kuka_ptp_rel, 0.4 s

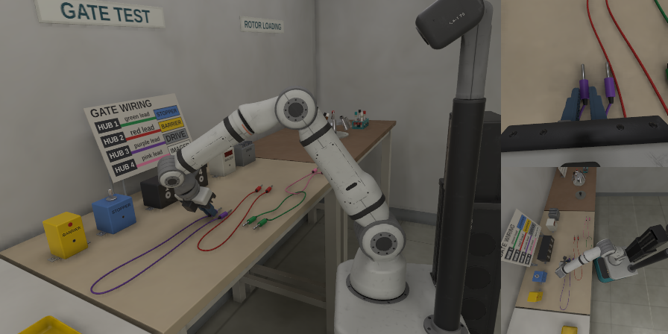R joints -8 25 95 -34 81 128, 557 -55 19, -19 -59 -79, -95 31 -1, 14. Torso joints 292. Base. Camera 144 885 463, 26 -92 -29, -96 -25 -8

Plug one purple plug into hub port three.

PTP_REL {A1 0.68, A2 -1.56, A3 -2.21, A4 0.31, A5 2.60, A6 -3.30}
GRIP(0.0)
